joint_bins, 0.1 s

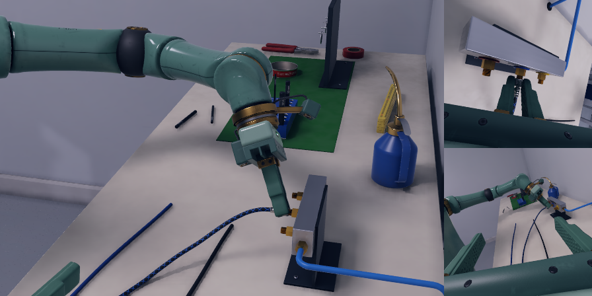R joints 27 38 20 117 -90 100 -65, 433 -248 238, 20 98 -7, 97 -21 -11, 110. L joints 89 39 -75 85 -110 68 25, 649 125 89, 35 -53 -77, -8 -84 54, 12. Torso joints 249. Camera 701 -674 568, -16 89 -43, 99 17 -1

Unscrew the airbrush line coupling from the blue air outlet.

128 128 128 128 128 128 128 255 113 130 143 124 151 117 114 0 128
